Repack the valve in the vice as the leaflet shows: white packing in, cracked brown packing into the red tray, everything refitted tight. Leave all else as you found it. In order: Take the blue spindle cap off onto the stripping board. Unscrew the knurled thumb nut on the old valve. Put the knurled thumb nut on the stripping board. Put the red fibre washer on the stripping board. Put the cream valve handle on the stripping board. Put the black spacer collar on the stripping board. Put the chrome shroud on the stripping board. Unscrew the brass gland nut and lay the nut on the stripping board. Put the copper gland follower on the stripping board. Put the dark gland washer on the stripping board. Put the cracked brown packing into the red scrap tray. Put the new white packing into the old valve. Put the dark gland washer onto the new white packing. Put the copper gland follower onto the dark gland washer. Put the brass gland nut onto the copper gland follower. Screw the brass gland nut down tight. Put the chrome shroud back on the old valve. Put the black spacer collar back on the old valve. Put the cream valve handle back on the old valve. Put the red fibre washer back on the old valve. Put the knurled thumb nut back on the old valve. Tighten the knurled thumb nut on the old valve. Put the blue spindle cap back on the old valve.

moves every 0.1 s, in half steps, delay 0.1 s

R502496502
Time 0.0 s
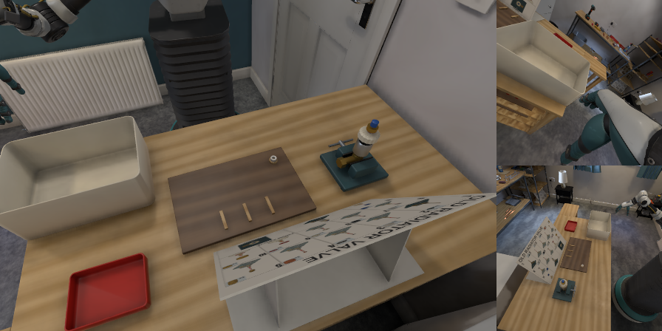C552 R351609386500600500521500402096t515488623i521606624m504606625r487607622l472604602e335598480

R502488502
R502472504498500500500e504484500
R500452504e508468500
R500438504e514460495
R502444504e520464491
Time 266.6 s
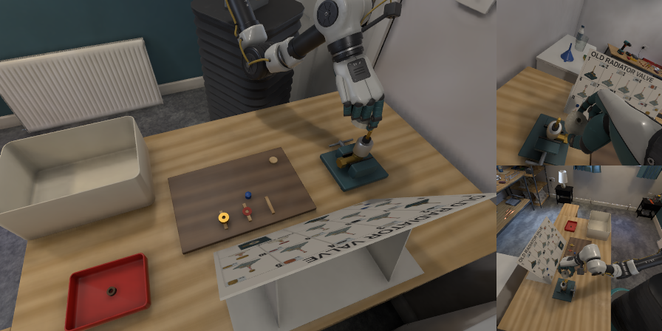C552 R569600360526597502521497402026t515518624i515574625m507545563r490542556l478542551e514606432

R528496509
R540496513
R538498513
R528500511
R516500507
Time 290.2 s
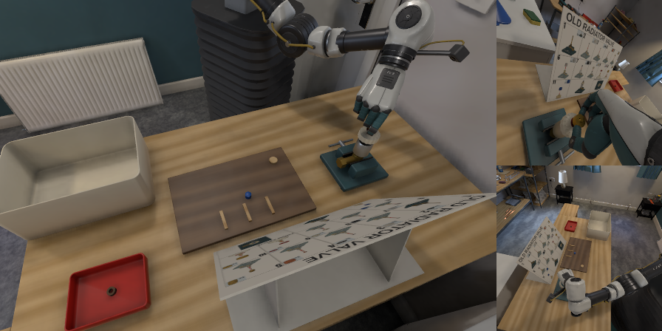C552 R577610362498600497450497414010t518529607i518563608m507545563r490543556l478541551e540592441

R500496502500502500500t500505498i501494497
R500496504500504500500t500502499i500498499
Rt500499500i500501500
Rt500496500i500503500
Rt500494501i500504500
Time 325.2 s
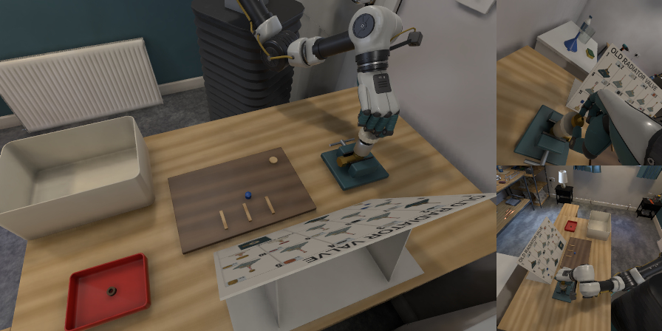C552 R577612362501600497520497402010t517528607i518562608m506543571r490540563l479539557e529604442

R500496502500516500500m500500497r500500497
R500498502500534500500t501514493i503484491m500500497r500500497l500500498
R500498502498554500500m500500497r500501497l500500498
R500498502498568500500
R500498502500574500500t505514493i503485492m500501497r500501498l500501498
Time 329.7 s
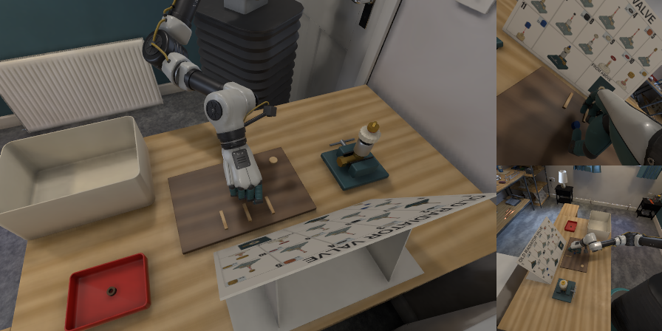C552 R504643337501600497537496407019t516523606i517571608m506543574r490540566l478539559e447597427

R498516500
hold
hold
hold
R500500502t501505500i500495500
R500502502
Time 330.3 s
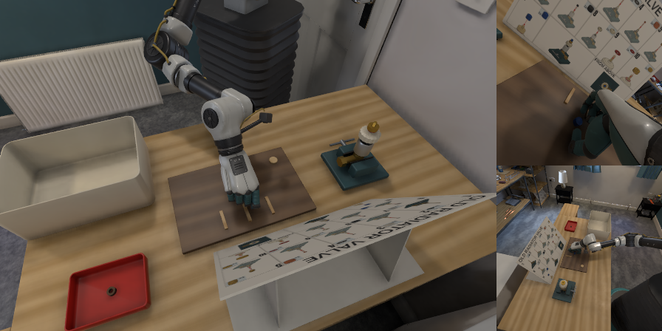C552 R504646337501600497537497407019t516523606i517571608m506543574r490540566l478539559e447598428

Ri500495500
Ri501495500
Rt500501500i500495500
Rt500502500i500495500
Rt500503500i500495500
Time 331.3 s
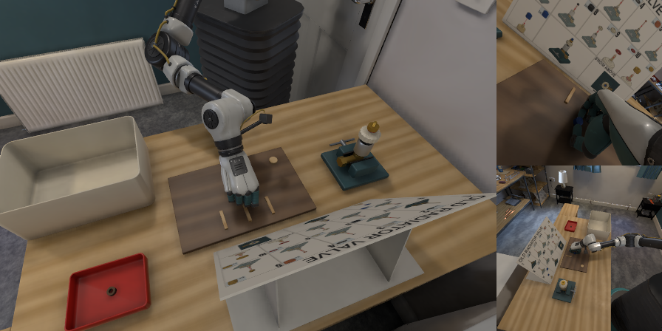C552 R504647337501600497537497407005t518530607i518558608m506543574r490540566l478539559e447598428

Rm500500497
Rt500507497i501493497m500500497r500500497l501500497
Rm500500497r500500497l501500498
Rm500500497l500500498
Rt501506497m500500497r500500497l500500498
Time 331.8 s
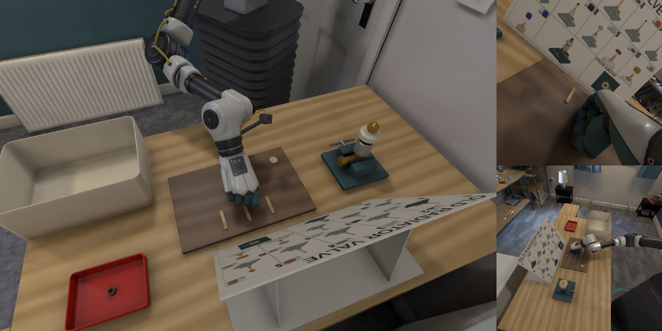C552 R504647337501600497537497407003t517533606i518559608m506544569r490540561l479539555e447598428

R500492502
R500480502m500500497r500501497l500501498
R504464504
R518452509
R539444517500502500500m500501498r500501499l500501499
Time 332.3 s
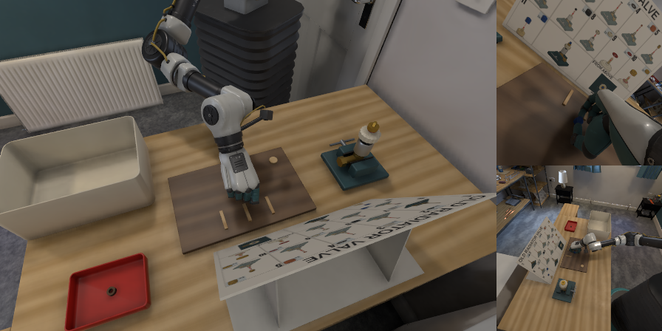C552 R504643337501600497537497407003t518533606i518559608m506544565r490541558l479540552e446597427

R563442526500504500500
R583442531500506500500
R593444535500508500500m500501499r499501499l500501499
R597444537500508500500
R597446537500506500500
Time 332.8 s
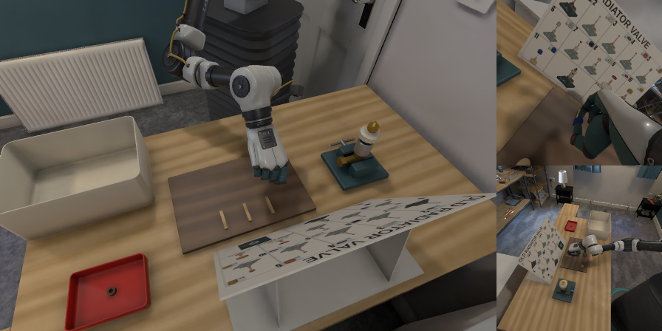C552 R521630343502600497533496406004t518533606i518559608m506545563r490542556l478542551e458603426

R597446537500506500500
R595446537500508502500
R597444537500508502500
R595444537500508500500
R593446537500506500500
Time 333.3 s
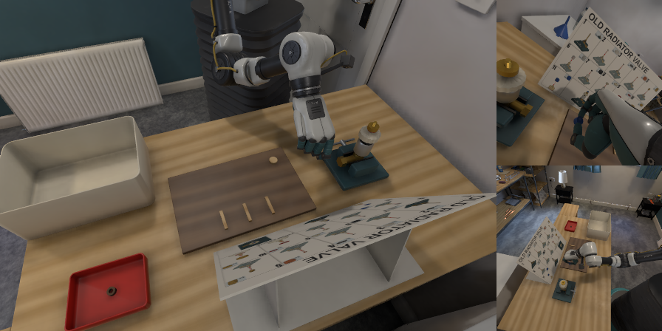C552 R545617352501600497527497404004t518533606i518559608m506545563r490542556l478542551e492611430

R591446537500506500500
R589448535500506500500
R577456529498506500500
R561466524498504502500
R543478518
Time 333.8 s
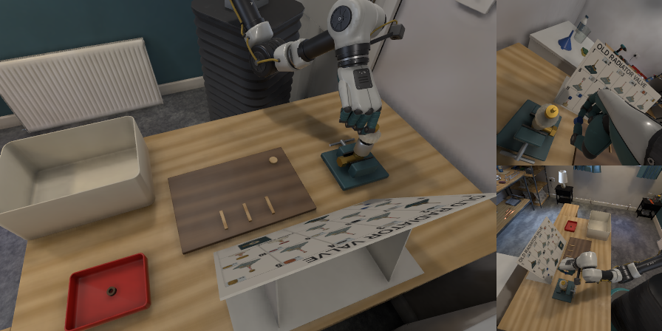C552 R566606359501600496522496402004t518533606i518559608m506545563r490542556l478542551e520606436

R528490513500502500500
R514498507
hold
hold
hold
R510496506
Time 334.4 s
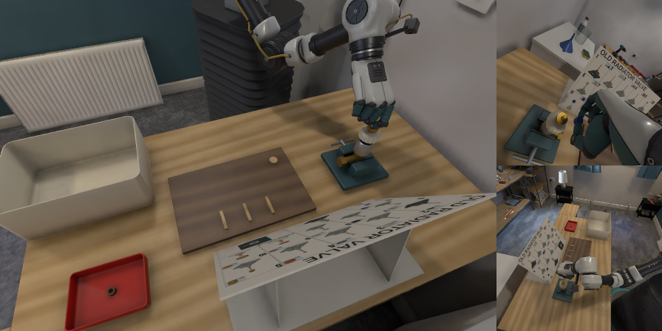C552 R572604361501600496521496402004t518533606i518559608m506545563r490542556l478542551e527603438

R520496509
R526496511
R524498509
R520500507
R512500506
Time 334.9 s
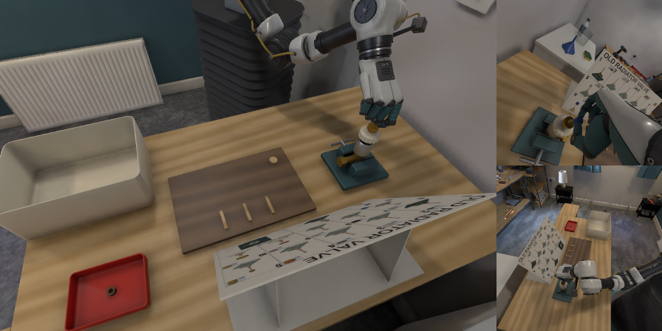C552 R576605362501600496521496402004t518533606i518559608m506545563r490542556l478542551e530602440

R506500504
R502500504
R500502504
R500504502
R500504502
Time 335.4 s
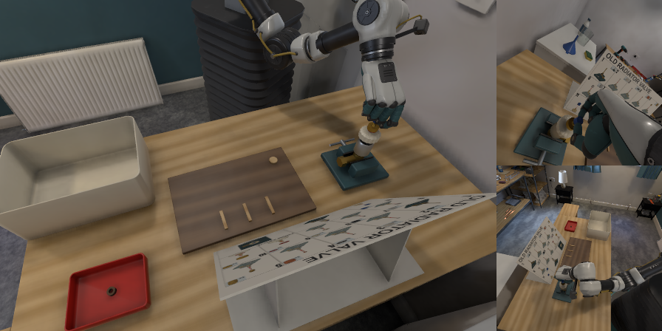C552 R578606362501600496521496402004t518533606i518559608m506545563r490542556l478542551e531602441

R498504502
R498506502
R500508502
Rt500505497i502492495r500501500
hold
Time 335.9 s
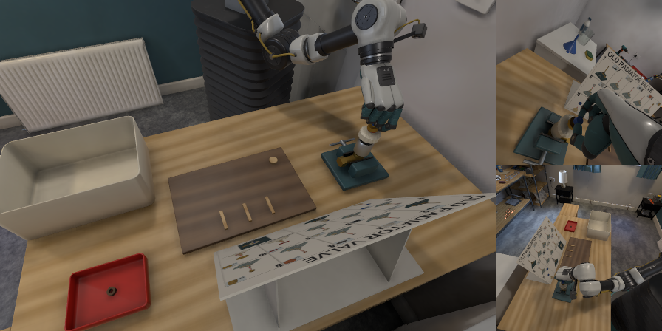C552 R578608362501600496521496402004t518533606i518559608m506545563r490542556l478542551e530602441

hold
Rt500507496i501490495
R500498504t501512494i502486492m500499501
R500502504t501514493i503484491
R500506502t501514492
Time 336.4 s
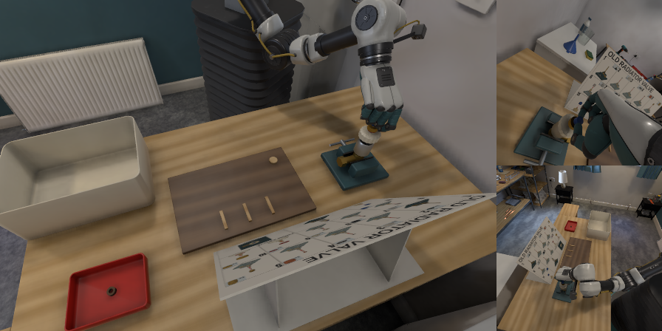C552 R578608362501600496521496402003t517533606i518558608m506545563r490543556l478542551e530603441

R498508502m500500499
R498512502
hold
hold
hold
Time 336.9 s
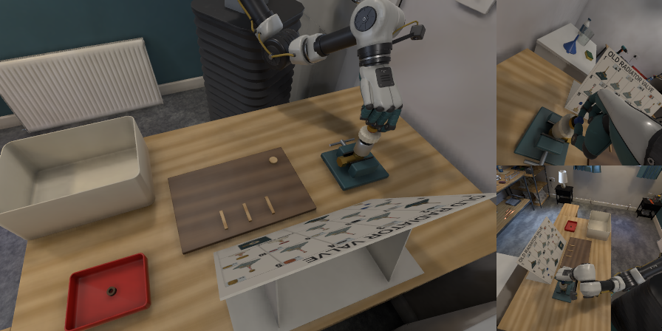C552 R578609363501600496521496402003t517533606i518558608m506545562r490543556l478542551e530603442

R500504502
R500500502
R500494502
R498492502
R498490502
R498490502
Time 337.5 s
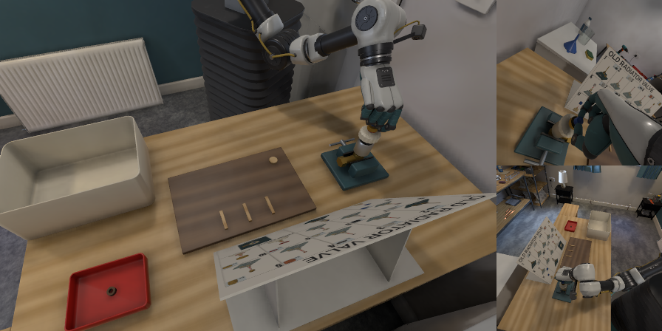C552 R578608362501600497521497402003t517533607i518558608m506545562r490543556l478542551e530603441

hold
hold
R498490502500502500500t501508496i502492495
R498490502500504500500t500500499i500499500
Rt500498500i500502500
R500492504t500495501i499504500
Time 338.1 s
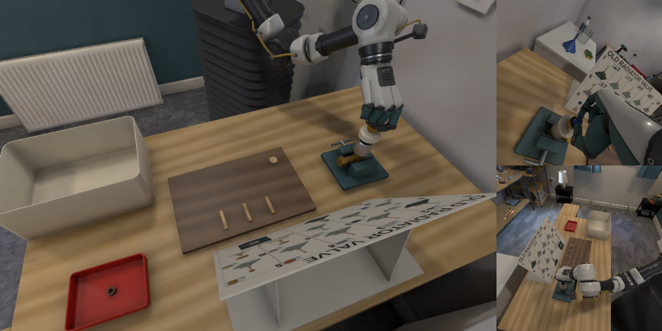C552 R578608362500600497519497402005t517532607i518559609m506545562r490543556l478542551e531602441

R500484504500502500500t499490499i498512499m500499503r500499502l500499501
R498474504500502498500t498481503i497523502m500499506r500499504l501498505
R486460508502500494500t498482512i497526515m500500507l500499503
R469452515502498488500t499484515i499515514m500500506r500499506l501499505
R441454524505498478500i500507509m500500506r500499505l501499504
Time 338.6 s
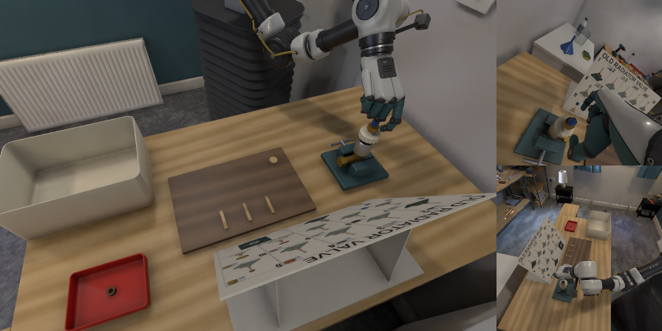C552 R576602363503600497518496402039t515511616i514587620m506544569r490542560l478540554e531601440

R419464533507498470500t500496504r500499505
R407470537509496464500t500499501r500500502l500500502
R407472537509496462500r500500501
R419474535507496468500t500499500l500500501
R433478530507496474500
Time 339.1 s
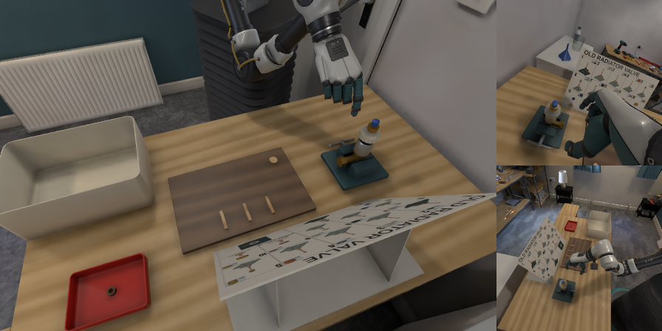C552 R557594370530595502519496402047t515505623i515589625m506544574r490541565l478540559e508610433

R453482524505498482500
R471486519504498488500
R488492512
R496496506
hold
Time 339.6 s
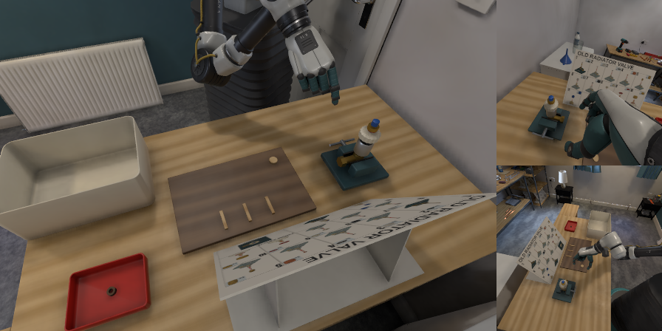C552 R549591375541591505521496402047t515504623i515589625m506544574r490541566l479539559e478608426

hold
hold
hold
hold
hold
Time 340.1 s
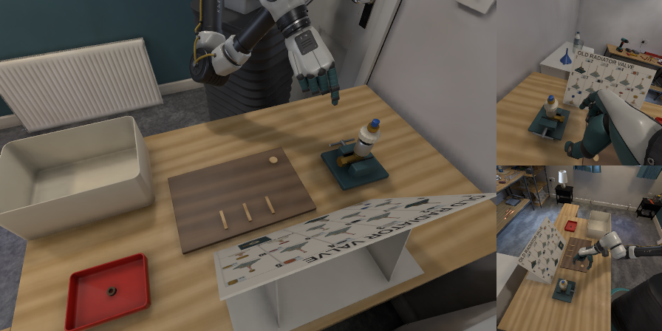C552 R549591375541591505521496402047t515504623i515589625m506544574r490541566l479539559e476608425

hold
hold
hold
hold
hold
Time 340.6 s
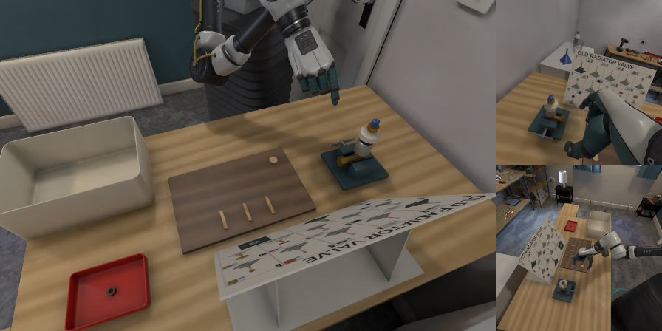C552 R549591375541591505521496402047t515504623i515589625m506544574r490541566l479539559e476608425

done
